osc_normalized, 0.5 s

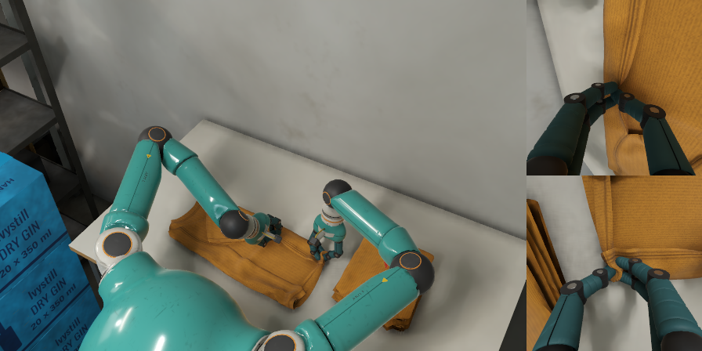R 513 -56 28, -9 9 -99, -1 100 9, 0, tips 0 -5 145, 12 10 147, -12 12 145. L 499 103 32, 66 0 -75, -75 0 -66, 0, tips 0 4 145, 12 -3 147, -12 -2 147. Camera -362 -589 1327, 55 46 -70, 60 -80 -5

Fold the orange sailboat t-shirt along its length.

[0.000, 0.000, 0.000, 0.000, 0.000, 0.000, 1.00, 0.000, 0.000, 0.000, 0.000, 0.000, 0.000, 0.000, 0.000, 0.000, -0.079, 0.000, 0.003, -0.003, 0.081, 0.001, 1.00, 0.000, 0.000, 0.000, 0.000, 0.000, 0.000, 0.000, 0.000, 0.000]
